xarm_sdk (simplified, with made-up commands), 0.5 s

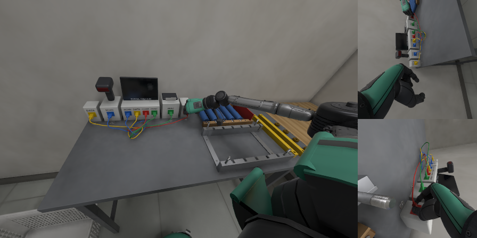R 548 -450 858, 62 -22 -75, 34 94 0, 0, tips 15 38 124, 16 59 126, 7 46 62, -10 43 56, -22 42 51. L 536 232 970, 62 17 -77, -26 97 0, 19, tips 15 -23 124, 15 -71 126, 6 -44 74, -10 -40 66, -21 -39 59. Base. Head -36 31. Camera 150 -53 1261, 59 -50 -63, -58 -81 10
right.set_servo_cartesian([548.1, -450.3, 857.5, 179.7, 41.2, 159.7])
right.set_gripper_position(0)
right.move_thumb(15.2, 38.4, 124.1)
right.move_index(16.3, 58.5, 125.8)
right.move_middle(6.9, 45.6, 62.2)
right.move_ring(-10.4, 43.4, 56.0)
right.move_little(-21.8, 41.6, 51.1)
left.set_servo_cartesian([535.6, 232.1, 970.3, 179.9, 39.9, -165.0])
left.set_gripper_position(172)
left.move_thumb(15.2, -22.8, 124.3)
left.move_index(14.8, -71.0, 125.7)
left.move_middle(5.8, -43.5, 74.1)
left.move_ring(-9.6, -39.9, 66.0)
left.move_little(-21.4, -39.3, 59.4)
base.move(0.0, 0.0, 0.0)
head.move(-36.0, 31.2)

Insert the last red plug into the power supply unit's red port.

right.set_servo_cartesian([540.0, -447.7, 868.7, 179.8, 41.2, 159.8])
right.set_gripper_position(26)
right.move_thumb(15.4, 35.1, 123.7)
right.move_index(16.4, 62.1, 125.3)
right.move_ring(-10.8, 42.8, 56.3)
right.move_little(-21.3, 41.6, 51.1)
left.set_servo_cartesian([535.2, 232.6, 970.4, 179.9, 39.9, -165.0])
left.move_thumb(15.2, -22.5, 124.2)
left.move_index(14.5, -70.8, 125.6)
left.move_middle(5.7, -43.8, 74.5)
left.move_ring(-9.7, -39.9, 66.3)
left.move_little(-21.3, -39.3, 59.1)
base.move(-0.2, 0.1, 0.0)
